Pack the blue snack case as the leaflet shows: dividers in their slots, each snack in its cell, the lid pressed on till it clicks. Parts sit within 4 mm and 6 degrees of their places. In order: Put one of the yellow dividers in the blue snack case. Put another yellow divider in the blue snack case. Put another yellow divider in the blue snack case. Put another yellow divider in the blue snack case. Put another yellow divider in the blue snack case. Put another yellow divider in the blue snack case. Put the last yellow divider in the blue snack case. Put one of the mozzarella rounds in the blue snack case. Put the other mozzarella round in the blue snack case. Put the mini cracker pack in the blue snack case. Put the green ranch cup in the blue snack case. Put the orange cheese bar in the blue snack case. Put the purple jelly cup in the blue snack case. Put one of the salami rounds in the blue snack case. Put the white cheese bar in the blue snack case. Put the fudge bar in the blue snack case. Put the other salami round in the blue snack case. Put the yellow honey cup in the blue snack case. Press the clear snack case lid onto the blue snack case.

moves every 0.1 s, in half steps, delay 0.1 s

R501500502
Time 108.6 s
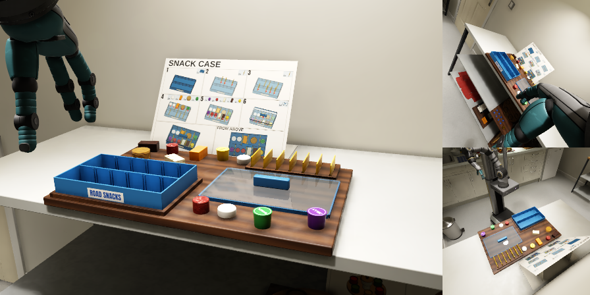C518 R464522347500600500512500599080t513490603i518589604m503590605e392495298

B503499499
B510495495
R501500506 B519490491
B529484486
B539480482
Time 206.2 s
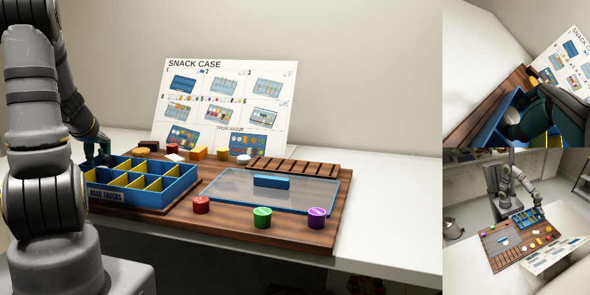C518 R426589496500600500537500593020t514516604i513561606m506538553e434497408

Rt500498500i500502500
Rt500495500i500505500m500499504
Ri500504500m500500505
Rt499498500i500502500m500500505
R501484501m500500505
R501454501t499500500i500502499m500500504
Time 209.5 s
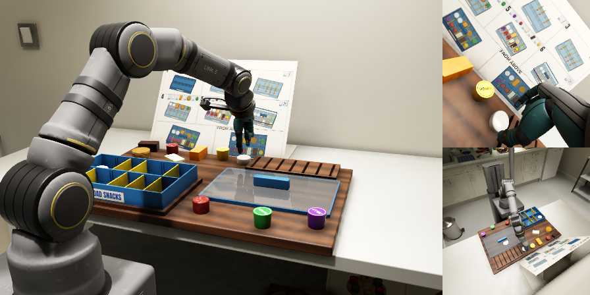C518 R515581515500600500536500593031t512509605i512569605m505536562e462512430

R500532500t500503500i500498500
R500544500t500506500i500495500
R499544501i500495500
R501530501t500505500i500495500
R500518500t500504500i500495500
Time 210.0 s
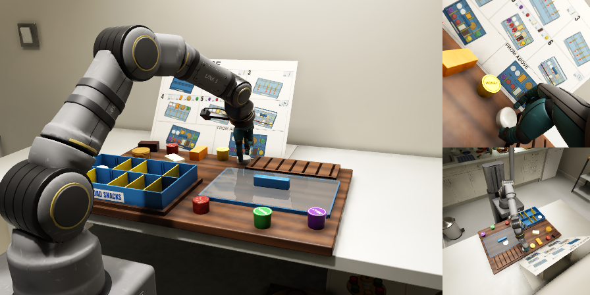C518 R515589515500600500536500593024t513514605i513565605m505536562e463514431

Rt500504500i500495500
Rt500504500i500495500
Rt500501500i500499500
Rt501504499i501496499m500500499
Rt501509498i501492498m500500497
Rt501511498i501490498
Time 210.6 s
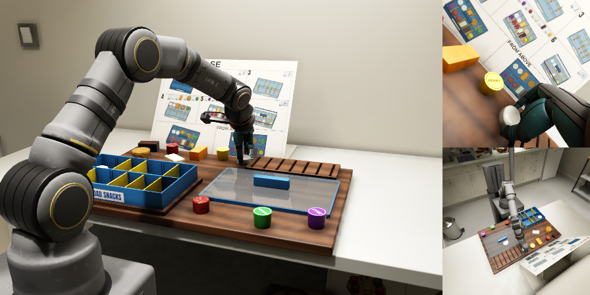C518 R515590515500600500536500593020t513516605i513561605m506536562e464514431

Rm500500497
Ri501490498m500500497
Rt500510498i501489498
R500496500m500500497
R500472500
R500444500
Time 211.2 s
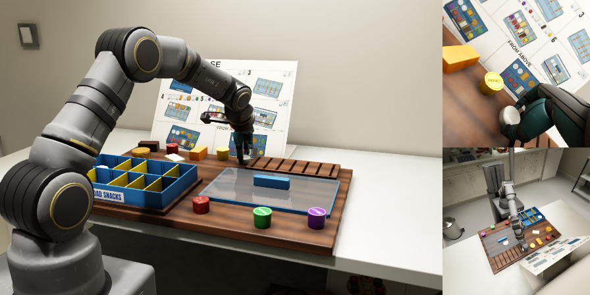C518 R515589515500600500536500593017t513518604i512559605m506536556e464514431

R489420497m500500498
R472410491
R442420483
R414440476t501510498m500501499
R393466469
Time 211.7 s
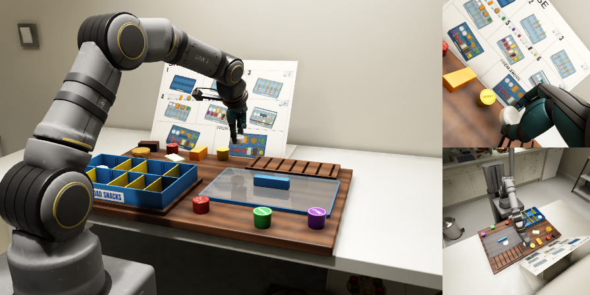C518 R507573512500600500536500593017t512518604i512559605m506537554e456507425

R381482467
R378494464
R375498464
R375500464
R375500464
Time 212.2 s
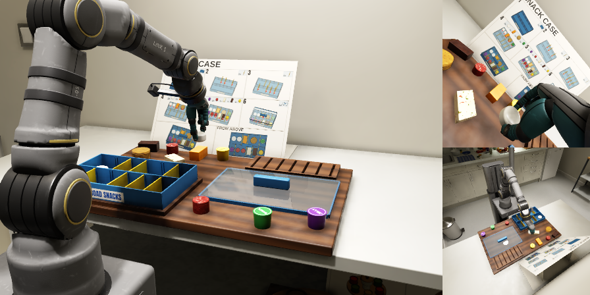C518 R481571505500600500537500593017t513518604i512559605m506537553e444498412

R375500464
R375498464
R375498464
R376500465
R381504467
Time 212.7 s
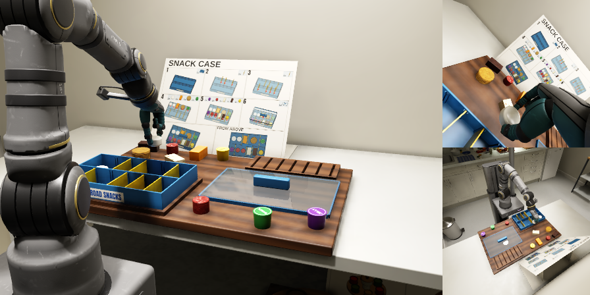C518 R454571498500600500536500593017t513518604i512559605m506537553e439495400

R388510469
R406522473
R431534480
R461530488
R482518495
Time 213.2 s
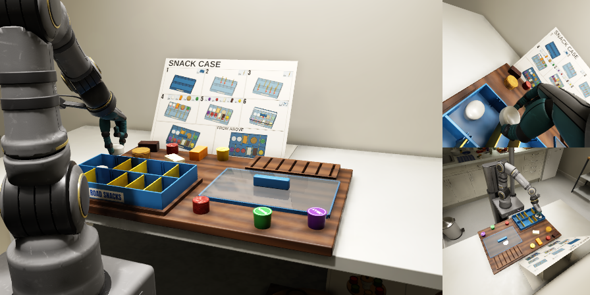C518 R437575493500600500536500593017t513518604i512559605m506537553e438495396

hold
hold
hold
hold
R503516500
R503534500
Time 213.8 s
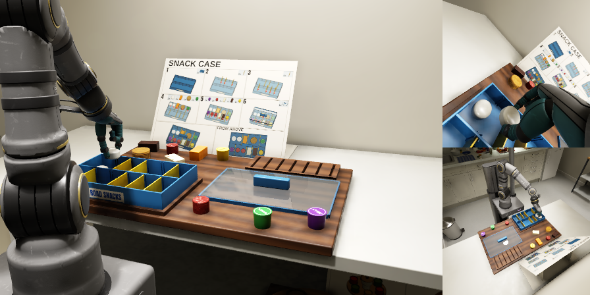C518 R435577492500600500536500593017t513518604i512559605m506537553e437495397

R501548501
R501552501
R501546501
R501540499
R501526499
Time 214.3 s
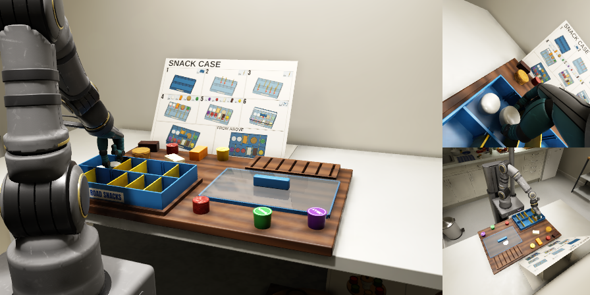C518 R435586492500600500536500593017t513518604i512559605m506537553e437496401

R501514499
hold
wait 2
R501500501t500508499i501493499
R501502501t500503500i500498500
Rt500499500i500501500
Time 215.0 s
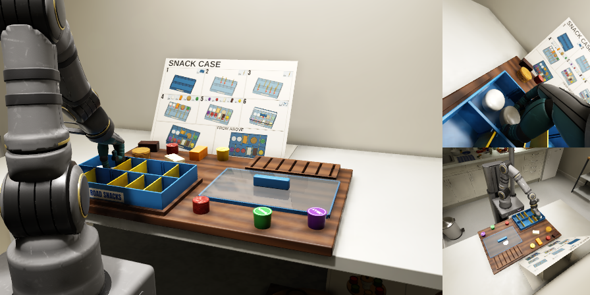C518 R435588492500600500536500593018t512518604i512560605m506537553e437496404

Rt500499500i500501500
Rt500498500i500501500
Rt500498500i500502500
Rt500497500i500503500
hold
Rm500499503
R503486500m500500505
R503458500i501501500m500499505
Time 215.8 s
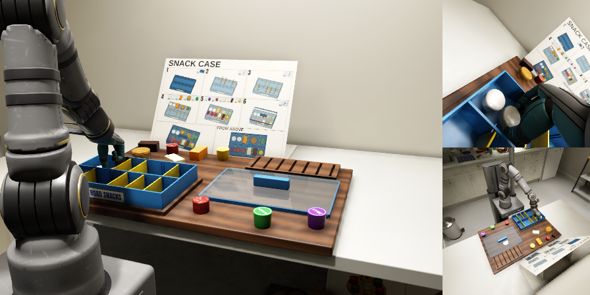C518 R435589492500600500536500593024t512514605i512564605m506537554e437496404

R504430510500494500500m500500503
R508416529500482500500m500500503
R514426556500468500500t501496500i500505500m500500503
R523448583500460500500t501490500i500510500
R528470603500456500500t501488500i500511500m500500502
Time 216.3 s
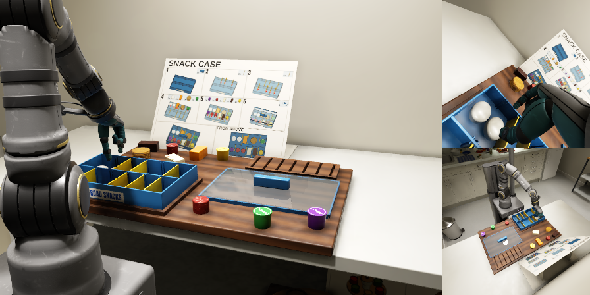C518 R436575498500600500526500597027t513512605i513567605m506536561e438496402

R529488613500454500500t500491500i500508500
R529500615501452501500
R529514613501452501500
R528528600503456500500
R522546576503460500500
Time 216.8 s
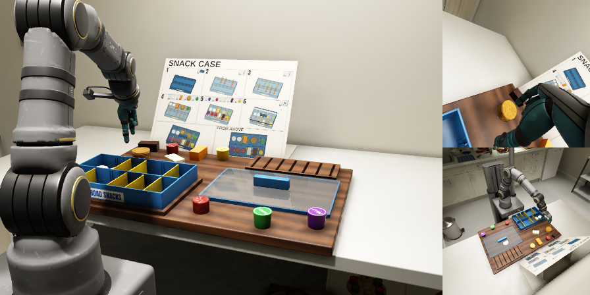C518 R442574521500600499493501600043t513501605i513577605m506537562e442503423

R514550547503470500500
R506536524501482501500
R503516509501492501500
hold
hold
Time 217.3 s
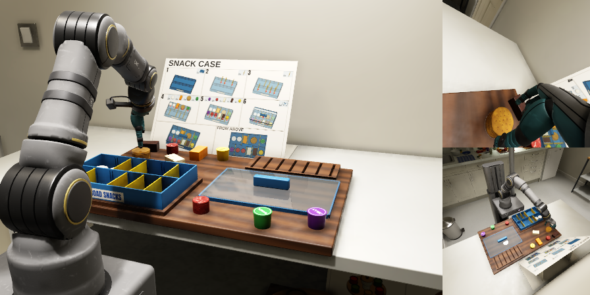C518 R444581529500600500476500597043t513501605i513577605m506537562e447508431

hold
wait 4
R501516499
R501530499t500502500i500497500
R500542500t500504500i500495500
R501540501t500504500i500495500
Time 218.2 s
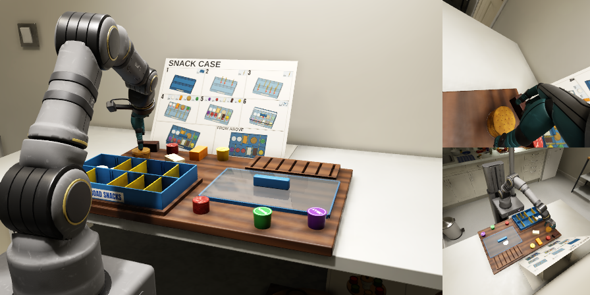C518 R444584529500600500476500597041t513502605i513576605m506537562e448509432

R501526501t500504500i500495500
Rt500504500i500495500
Ri500495500
R501500499t500503500i500495500
Rt500499500i500499500
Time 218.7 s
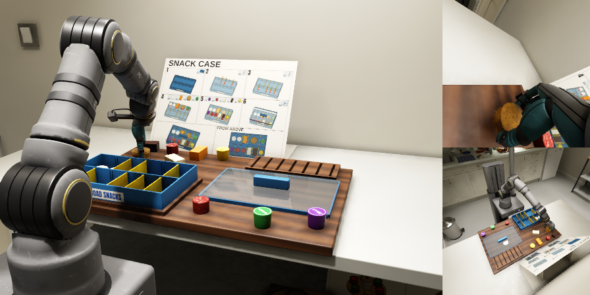C518 R444588529500600500476500597032t513507605i513568605m506537562e448510433

Rt500503500i500496500
Rt500508500i500493500m500500498
Rt501511499i501489499m500500497
hold
Rt500512499i501488498m500500497
R500484500t500512499m500500497
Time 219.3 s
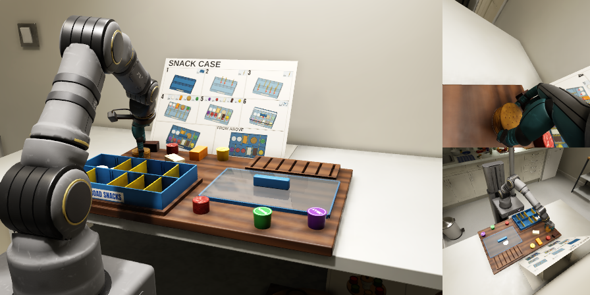C518 R444588529500600500476500597030t513509604i513566606m506537559e448510433

R500458500
R503430492m500500497
R511414476
R520418451
R529436423m500500498
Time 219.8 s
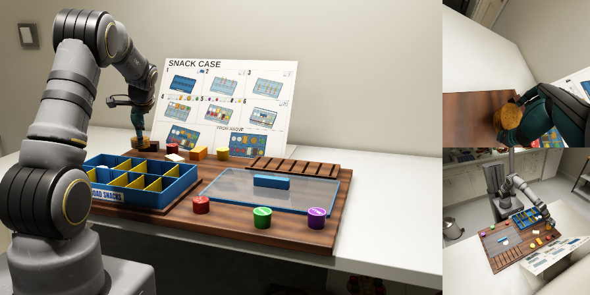C518 R445577527500600500476500597030t513509604i512566605m506537555e447507429

R535462401
R540480388
R544492381
R544498378497498500500m500501499
R544502381
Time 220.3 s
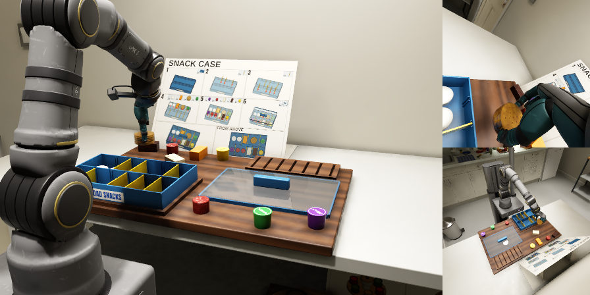C518 R453571503500600501476499597030t513509604i512566605m506537553e444497407

R543506385
R538514398
R529526417
R521528444
hold
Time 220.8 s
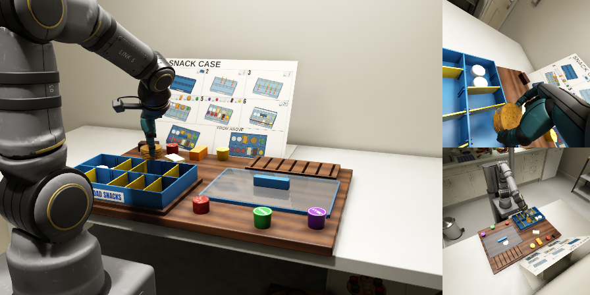C518 R460574483500600500476500597030t513509604i512566605m506538553e438495395

R506510489
hold
hold
hold
hold
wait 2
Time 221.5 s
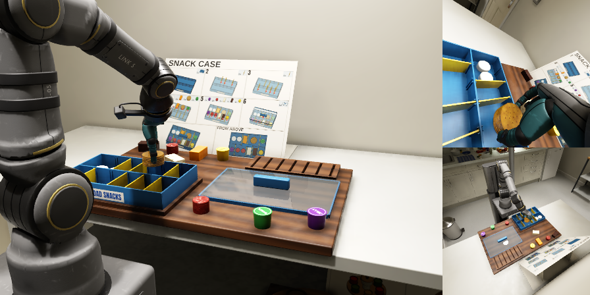C518 R461575482500600499476501597030t513509604i512566605m506538553e438495394

R503500503
hold
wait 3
R500502503
R498510504
R498530504
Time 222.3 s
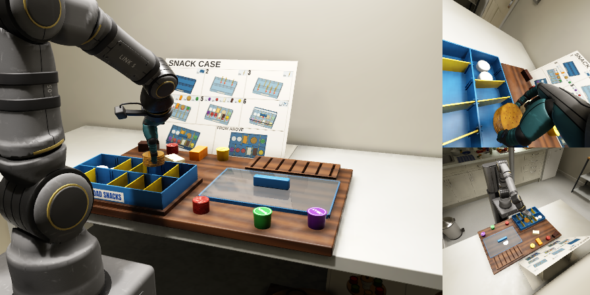C518 R461575482500600499476501597030t513509604i512566605m506538553e438495395

R500548503
R501560501
R503558500
R501540499
R501520499
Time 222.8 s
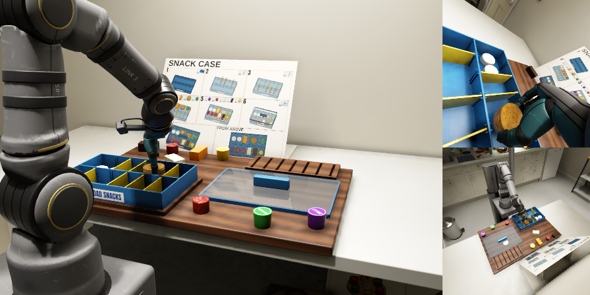C518 R461584483500600499476501597030t513509604i512566605m506538553e441495399

hold
hold
hold
R501502501t500506500i501494500
Rt501500500i500499500
Rt500499500i500501500
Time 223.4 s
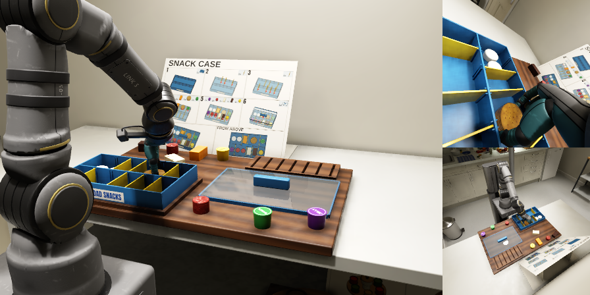C518 R461587483500600499476501597031t513508605i513567606m506538553e442496400

Rt500498500i500501500
Rt500498500i500502500
Rt500497500i500503500
Rt500495500i500507500m500499504
Rt500497500m500500505
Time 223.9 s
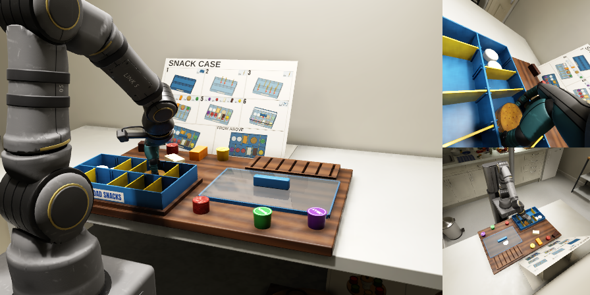C518 R461587483500600499476501597036t513505605i512570605m506538553e442496400

R501496501t500499500i500504500m500500506
R500470500t500501500m500500505
R506442497m500500504
R523424481500508500500t500501500m500499503
R546426462500516500500
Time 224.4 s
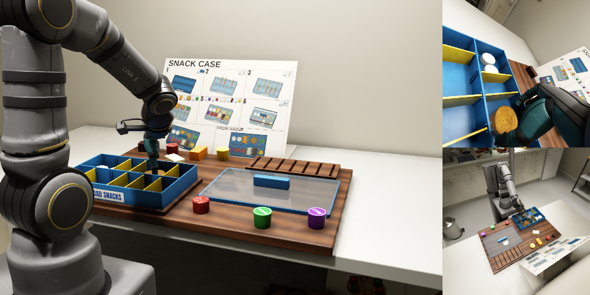C518 R462580482500600500477501597040t513503605i512575606m506537561e440495396

R570444440500524500500
R587466423500526500500t500502500i500498500m500500501
R599486415500528500500t500504500i500496500
R603496411500528500500
R603498411500528500500t500504500i500496500
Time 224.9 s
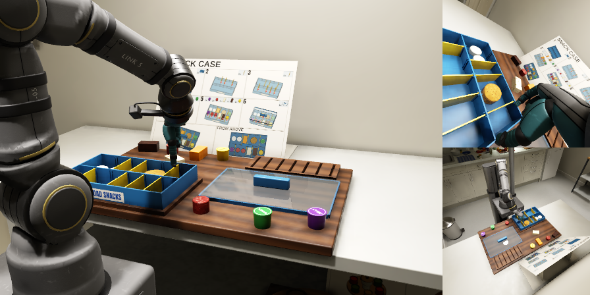C518 R479573467500600500495500600035t513506605i512571606m506536562e434495388

R604500410499528501500t499500500i501500500
R604500410497530500500t500505500i501495500m500500499
R604500410497530500500t500501500i500499500m499500500
R604500410499528499500t500502500i500498500
R603502411500528500500i500501500
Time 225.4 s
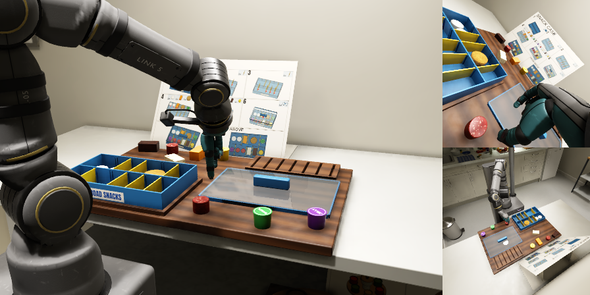C518 R501572447500600500516500599030t513510605i513568606m505536562e436495388

R600510414500528500500
R593520421499526499500
R574536438499524499500m501500500
R552548456499520499500
R529540475
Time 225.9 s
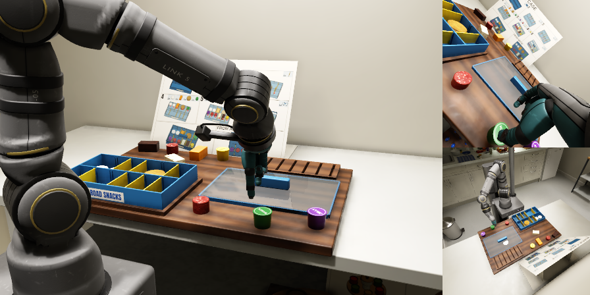C518 R518577432500600500533500594030t513510605i513569606m505536562e444495392

hold
hold
R501502501500502500500
hold
hold
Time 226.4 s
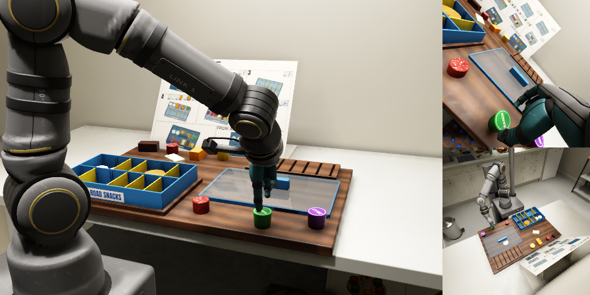C518 R520580431500600500536500593030t513510605i513569606m506536562e446496393

R499514501
R500530500t500503500i500497500
R500540500t500505500i500495500
R500540500
R500528500t500505500i500495500
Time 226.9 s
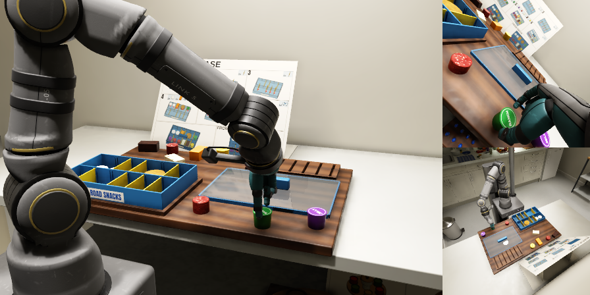C518 R520586431500600500536500593025t513513605i513565606m506536562e449496395

Rt500504500i500495500
Rt500504500i500494500
Rt500504500i500494500
Rt500501500i500498500
Rt500505499i500495499m500500499
Rt501510498i501491498m500500497
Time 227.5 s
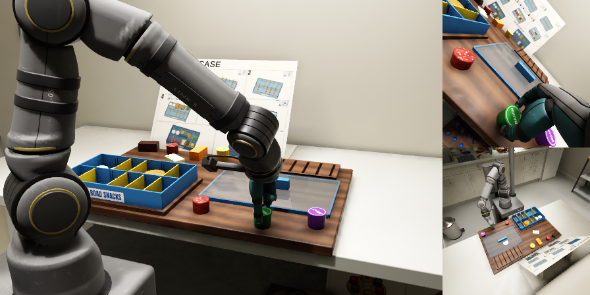C518 R520588430500600500536500593019t513517605i513560606m506536562e450496396

Rt501512498i501489497
Rt501511498m500500497
Rt500512498i501488497m500500497
R500484503
R500458503m500500497
R494432508
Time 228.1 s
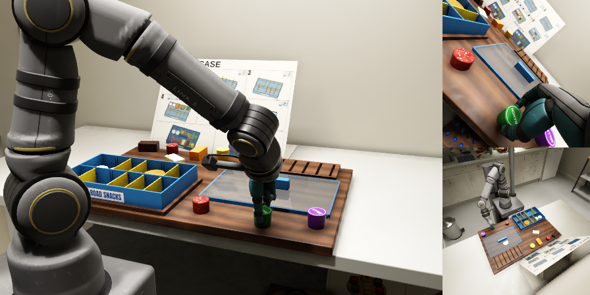C518 R520585431500600500536500593017t512517605i513559605m506537557e448496395

R481416521
R462422541t501512497m500500498
R443442562
R426466579
R417484590m500501498
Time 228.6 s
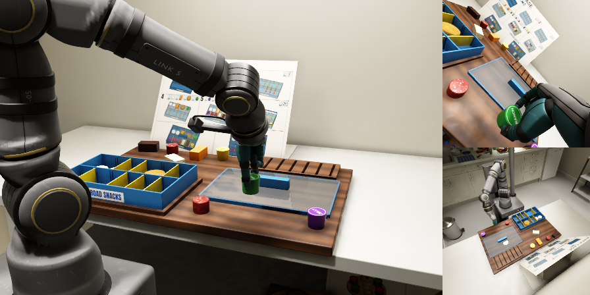C518 R513572438500600500536500593017t512518604i513559605m506537554e439495389

R413494594
R411498595
R413498594
R413500594
R413500594
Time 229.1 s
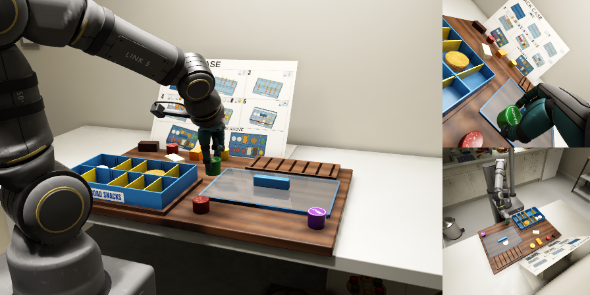C518 R494571457500600500536500593018t512518604i513559605m506538553e432496386

R415504591
R424510580
R439522566
R458522546
R477516525
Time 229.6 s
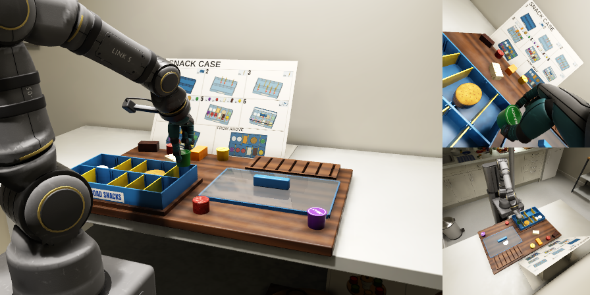C518 R478574475500600500536500593018t512518604i513559605m506538553e432495389

hold
hold
hold
hold
R503516500
R503534500
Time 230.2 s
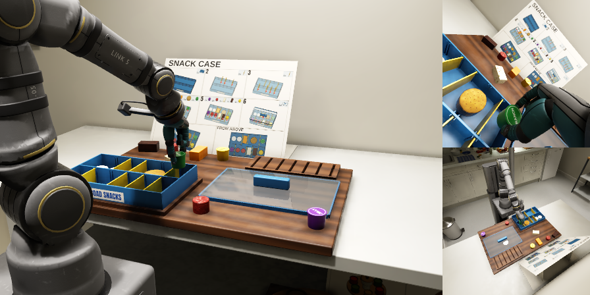C518 R476575476500600500536500593018t512518604i513559605m506538553e432495390

R503548500
R503552500
R501548501
R501540501
R503526500
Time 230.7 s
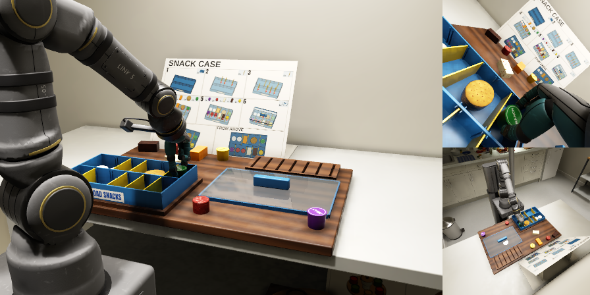C518 R476585476500600500536500593018t512518604i513559605m506538553e437495394

R503512500
R500504500
hold
hold
hold
Rt501506499i501494499
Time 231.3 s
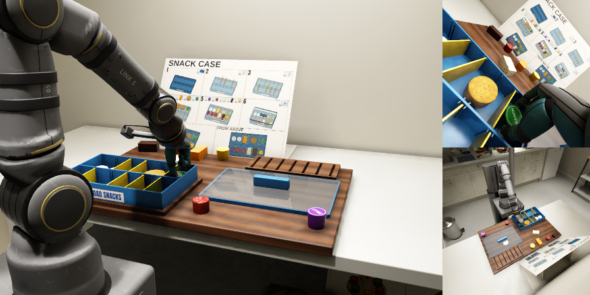C518 R476587476500600500536500593018t512518604i513559605m506538553e438495395

R501502501t501500500i500499500
Rt500499500i500501500
Rt500499500i500502500
Rt500498500i500502500
Rt500497500i500503500
Rt500496500i500503500
Rt500498500i500504500m500499504
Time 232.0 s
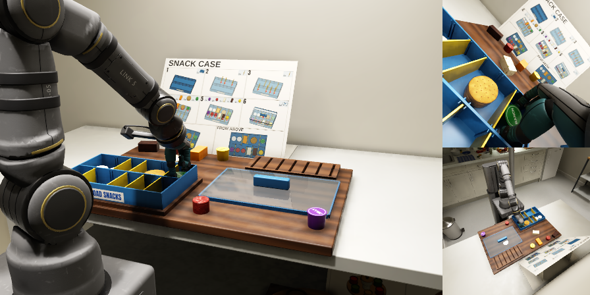C518 R476587476500600500536500593023t513514604i512563605m506538553e438495395

R501496499m500499506
R501474499
R501448501500504500500t500499500i500501500m500500504
R501436507504514502500i500501500m500500503
R504442516508528503500m500500503
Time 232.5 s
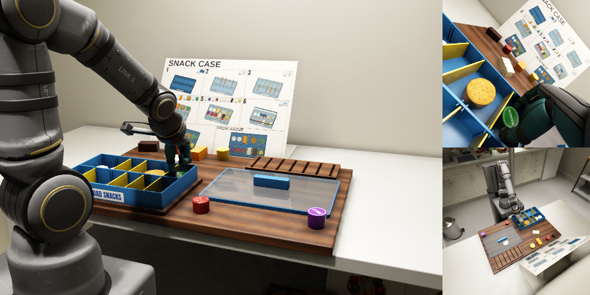C518 R476583476500600500537500593026t512513604i512566605m506536559e436495393

R506456527510538505500
R506468538510544505500
R507478545510546505500m500500501e484502532
R507486548511546506500
R507490551511546506500
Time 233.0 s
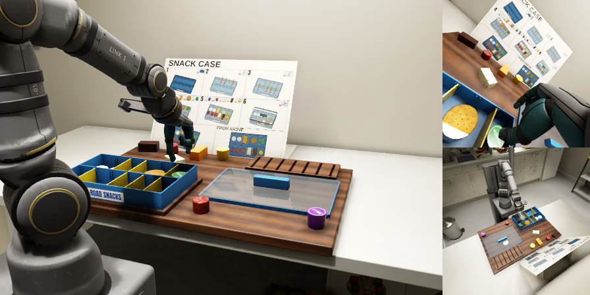C518 R477574482498600506559496581026t512512604i512566605m506536562e431495394

R507494551513544505500
R506498550511542503500e523502536
R506494547511540503500e516504534
R506494544511538503500e490508545
R506496547513540505500e457518560
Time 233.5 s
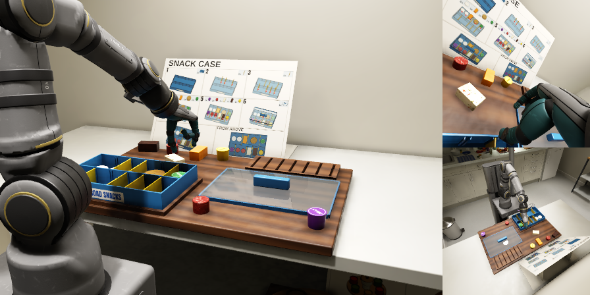C518 R479573492498599514581493558026t512512604i512566605m506536562e433496402

R506502550513542505500
R506504553511544506500
R506504553511544506500
R506502553511544506500
R506502553511544503500
